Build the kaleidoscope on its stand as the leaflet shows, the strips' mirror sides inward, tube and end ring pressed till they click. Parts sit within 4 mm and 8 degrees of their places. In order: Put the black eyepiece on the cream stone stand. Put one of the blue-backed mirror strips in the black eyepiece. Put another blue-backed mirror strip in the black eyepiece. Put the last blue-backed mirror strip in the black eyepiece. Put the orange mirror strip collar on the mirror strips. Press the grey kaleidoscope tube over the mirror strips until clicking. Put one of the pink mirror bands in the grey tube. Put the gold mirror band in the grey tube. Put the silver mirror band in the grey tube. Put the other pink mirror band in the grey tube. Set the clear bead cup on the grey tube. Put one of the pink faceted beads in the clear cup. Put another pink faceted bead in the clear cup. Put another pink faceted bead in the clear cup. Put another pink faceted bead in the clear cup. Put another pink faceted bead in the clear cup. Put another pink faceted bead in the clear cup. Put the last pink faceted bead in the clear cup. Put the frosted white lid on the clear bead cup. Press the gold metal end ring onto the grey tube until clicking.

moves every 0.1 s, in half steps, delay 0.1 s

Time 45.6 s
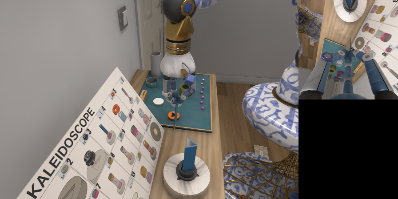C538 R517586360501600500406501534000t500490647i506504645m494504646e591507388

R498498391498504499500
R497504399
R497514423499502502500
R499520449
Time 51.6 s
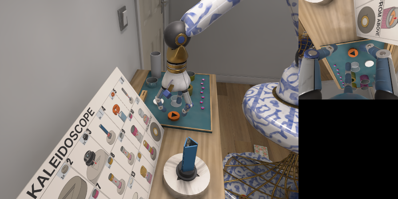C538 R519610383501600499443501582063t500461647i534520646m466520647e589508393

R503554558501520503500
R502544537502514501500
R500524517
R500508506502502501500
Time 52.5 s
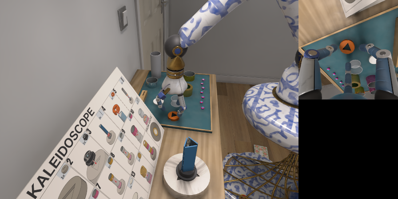C538 R520623396500600500457500590063t500461647i534520646m466520647e585511397

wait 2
R500514494
R500528489
R499534491
R499532496
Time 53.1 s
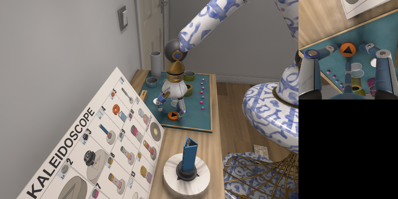C538 R520627395500600500457500590063t500461647i534520646m466520647e583512396

R502528501
R500522500
R500514500
hold
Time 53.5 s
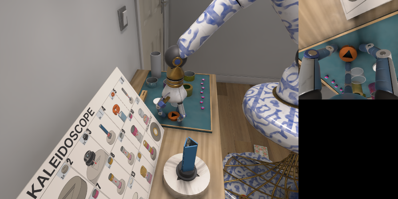C538 R520631395500600500457500590063t500461646i534520646m466519646e581514396

hold
R500506500t500505500i496498500m504498500
R500500500
hold
R502500501t500505500i496498500m504498500
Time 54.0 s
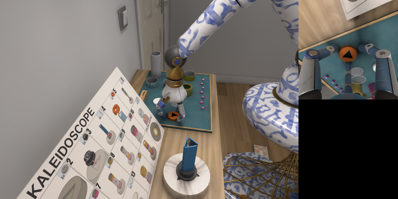C538 R520631395500600500457500590058t500464647i532519646m467519646e581514396

Rt500505500i497498500m504498500
Rt500505500i497498500
R500500500t500505500i497498500m503498500
Rt500505500i497498500m503498500
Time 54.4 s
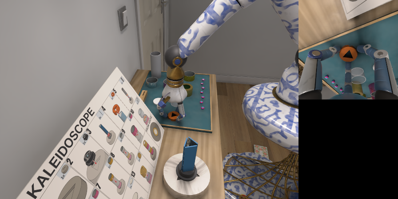C538 R520631395500600500457500590048t500469646i529517646m472516646e581514396

Rt500502500i497498500m503498500
Rt500502499
Rt500507497i492495497m508495497
Rt500511496i487493495m513493495
Rt500511496i487492495m514493495
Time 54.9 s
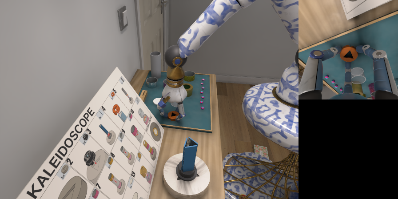C538 R520631395500600500457500590044t500472646i527515646m473515646e581514396

Rm513493495
R500496500
R501486498
R501470496500496500500
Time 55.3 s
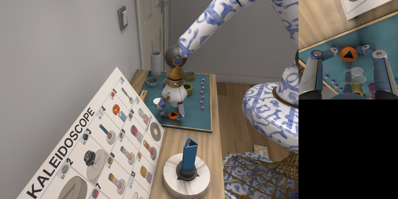C538 R520630395500600500457500590043t500472646i526515646m474515646e581514396

R501452485500482500500
R499440472500466500500
R499436460500454500500
R501440449500450500500
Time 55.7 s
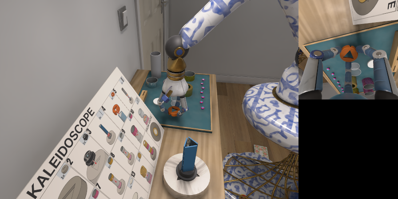C538 R520620390500600500442500582043t500472646i526515646m474515646e585510396

R500444445500450500500
R499448442500450500500
R501454443501448498500
R501456441499448497500
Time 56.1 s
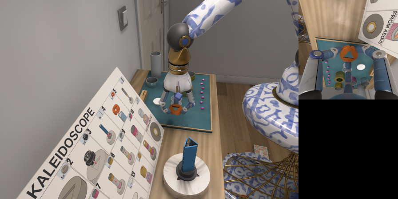C538 R520609379499600500417499555043t500472646i526515646m474515646e590507394

R500458441498448499500
R499460442500450500500
R499460442500450500500
R501460441500450500500
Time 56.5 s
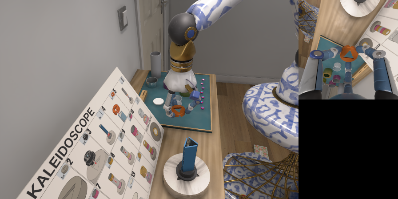C538 R520600367500600500402500521043t500472646i526515646m474515646e591506392

R501460441500448500500
R500462441500448500500
R500462441500450500500
R500462439500450500500
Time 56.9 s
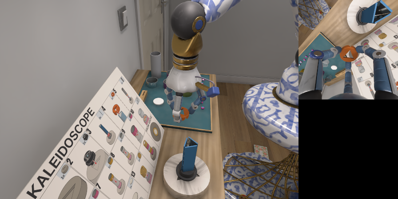C538 R520591354500600500401500483043t500472646i526515646m474515646e591507389

R500464434500450500500
R498466432500450500500
R500478428500448500500i487494495m512492495
R500490428500450500500
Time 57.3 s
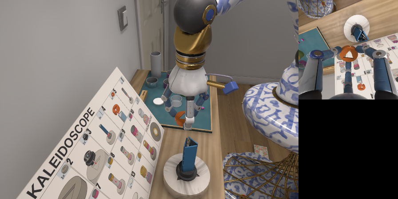C538 R519584340500600500414500449043t500472646i526515646m474515646e588510385

R500514445500460500500
R500530468498470499500
R501524490498484499500
R501510498
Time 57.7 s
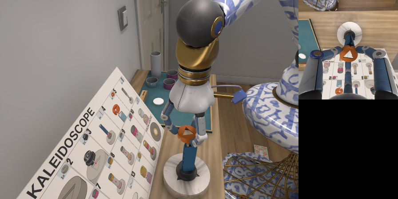C538 R519587330500600500431500427043t500472646i526516646m474515646e584515380

hold
R499500502500500500500
hold
R500498500
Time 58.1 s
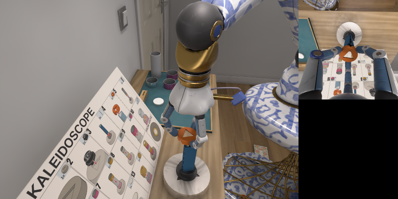C538 R519588330500600500432500427043t500472646i526516646m474515646e583515380

hold
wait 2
R506504496500498500500i488492496
R510510491500496500500
R507514492
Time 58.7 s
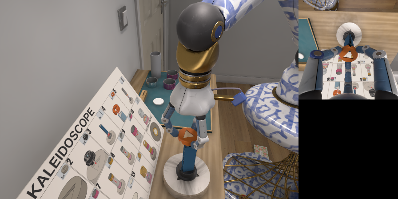C538 R520588330500600500433500426043t500472646i526515646m474515646e583515380

R503516497500498500500
R500518500
R500518500
R500518500
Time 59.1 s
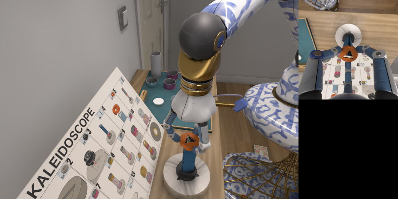C538 R521592329500600500434500425043t500472646i526515646m474515646e583515379

R500516500
R499510502
hold
hold
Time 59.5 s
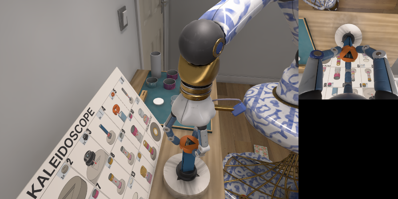C538 R521594329500600500434500425042t500472646i526515646m474515646e583516379

R500504500t500507498i490494497m510495497
R500502500t500502499i497498499m503498499
Rt500499500i501500500m499500500
Rt500499500i501501500m499500500
Rt500498500i501501500m499501500
Rt500498500i502501500m498501500
Rt500493500i505503500m495503500
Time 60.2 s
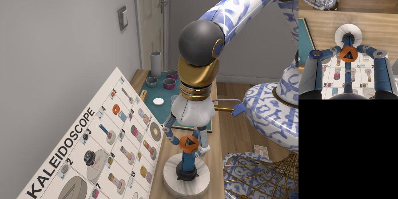C538 R521594329500600500434500425047t500470646i528516646m472516646e583516379

Rt500490500i507504500m493504500
hold
hold
R502478501t500497500i502501500m498502500
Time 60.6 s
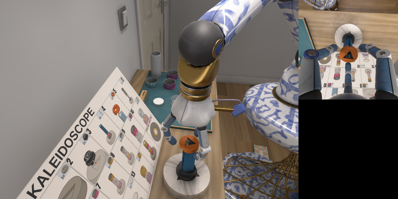C538 R521594329500600500434500425063t500460646i535520646m466520646e583516379

R500454506
R497442533500506500500
R494444566500512500500
R491460592500516500500
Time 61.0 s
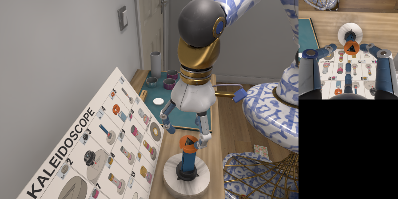C538 R520586333500600500432500427067t500458646i536521646m465521646e584514381

R491478605500518500500
R490494609500520500500
R489500611501520498500
R489502611501520498500
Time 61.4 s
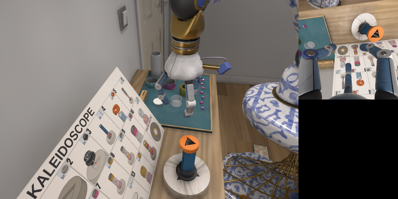C538 R518582355499600499422499437067t500458646i536521646m464521646e590507391

R489504611503520499500
R489506611502520501500
R489506611502522501500
R491506611500522500500
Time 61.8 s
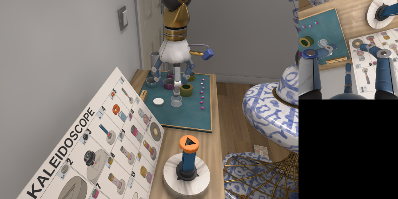C538 R516583378500600500414500449067t500458646i536521646m464521646e593505399

R489506611500522500500
R489506611500522500500
R489506611503522499500
R489504611503522499500
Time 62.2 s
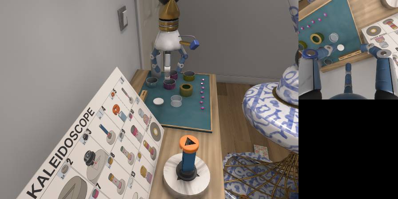C538 R514584402500600499407500463067t500458646i536521646m464521646e594505406

R489504611502522501500
R490506609500522500500
R490506609500520500500
R489506611502520501500
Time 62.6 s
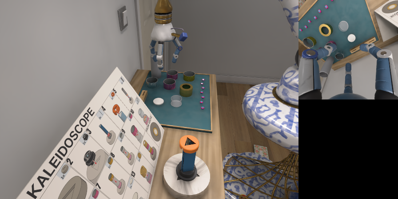C538 R512585424501600499402500479067t500458646i536521646m464521646e591507413

R489506611502520501500
R491506609502522501500
R490506609502520501500
R490508609502520501500
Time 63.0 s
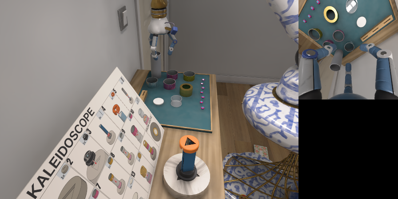C538 R509586448501600500400501494067t500458646i536521646m464521646e587513422

R490510609502518501500
R488514606501518503500
R489520598501516503500
R493524574500512500500
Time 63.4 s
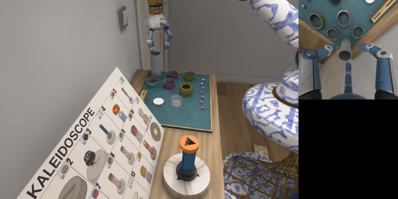C538 R507589470500600500400500507067t500458646i536521646m464521646e581524432

R496526547500508500500
R497518522502504501500
R500506506502502501500
R500498500
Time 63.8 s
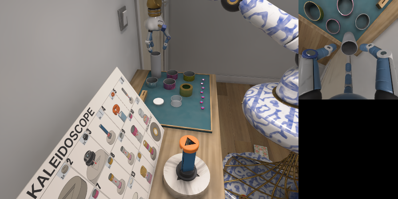C538 R506593479500600500401501512067t500458646i536521646m464521646e576534438

R500498500
hold
hold
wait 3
R499516497
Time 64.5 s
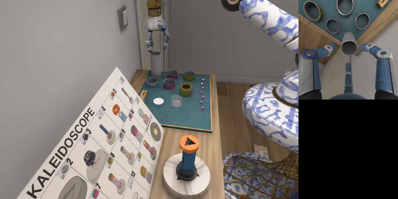C538 R506593479500600500401500512067t500458646i536521646m464521646e577534438

R498534495
R498550495
R499554497
R500558500
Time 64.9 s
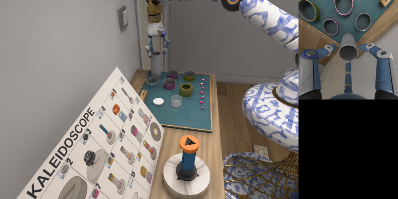C538 R506601478500600500401501512067t500458646i536521646m464521646e577534438

R500556500
R500550500
R500540500
R502532501
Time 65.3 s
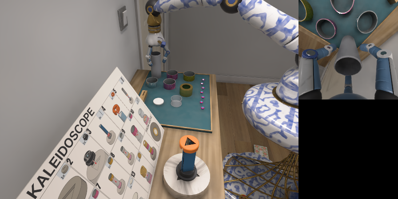C538 R506612478500600500401501512067t500458646i536521646m464521646e576536439

R500524500
R500514500
R500506500
hold
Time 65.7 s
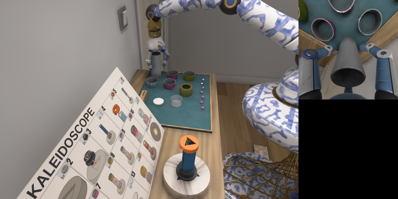C538 R506616478500600500401500512067t500458646i536521646m464521646e575537439

hold
R500498500t500502500i498499500m502499500
Rt500504500i496498500m504497500
Rt500504500
Rt500504500i496498500m503498500
Rt500504500i496498500m503498500
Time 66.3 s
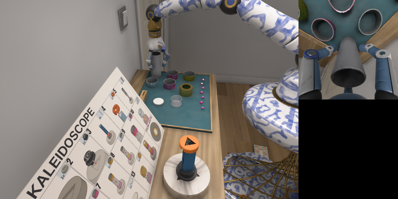C538 R506616478500600500401500512060t500461646i533519646m467519646e575537439

Rt500504500i496498500m503498500
Rt500504500i496498500m503498500
Rt500504500i496498500m503498500
Rt500499500i501500500m503498500
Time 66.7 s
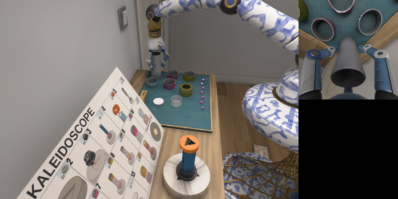C538 R506616478500600500401500512052t500466646i529517646m471517646e575537439

Rt500501500i499499500m501500500
Rt500507498i491494497m508495498
Rt500515495i482489493m516491494
Rt500518494i477487490m521488491
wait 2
R500484500
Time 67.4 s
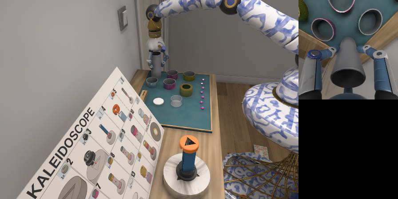C538 R506617478500600500401500512047t500468646i527517646m473515646e575537439

R501466496i479486490
R502444488
R503430473
R503424448
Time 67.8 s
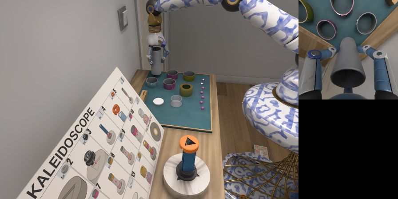C538 R506610477500600500401500512047t500468646i527517646m473515646e576534438

R507428424
R509438408
R510452400
R510464393
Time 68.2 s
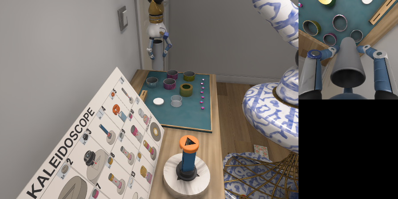C538 R507594460500600500401500512047t500468646i527516646m473515646e581522430

R511472389
R509474389
R509476389
R511476389
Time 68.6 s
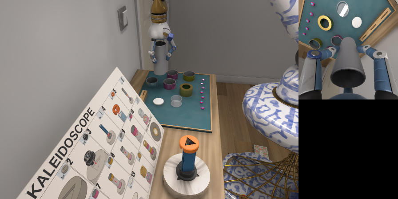C538 R509589437500600501401500512047t500468646i527516646m473515646e587512419

R511476389
R509476391
R509476389
R509476389498500499500
